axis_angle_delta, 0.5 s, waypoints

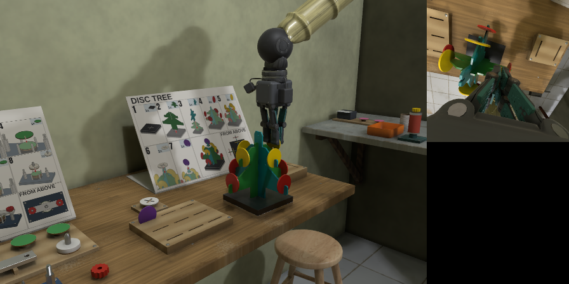R 616 58 174, 0 0 -100, -17 -98 0, 2. Camera 102 863 411, 65 -72 -25, -75 -67 -2

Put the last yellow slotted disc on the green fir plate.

position: 0.0 -0.1 -1.3; rotation: 0.77 -0.58 0.26 0.1; gripper: 0.0
